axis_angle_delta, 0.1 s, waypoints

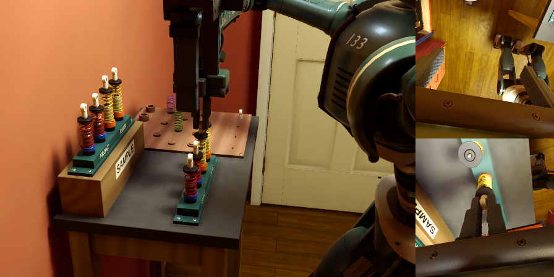R 405 -76 141, 0 -1 -100, -100 4 0, 9. L 316 366 388, 0 0 -100, 0 -100 0, 110. Base. Camera 218 835 547, 17 -89 -43, -98 -19 1

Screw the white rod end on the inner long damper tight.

right position: 0.0 0.0 0.1; rotation: -0.02 -0.08 1.00 2.8; gripper: 0.0
left position: 0.0 0.0 0.0
base: 0.1 0.1 0.0
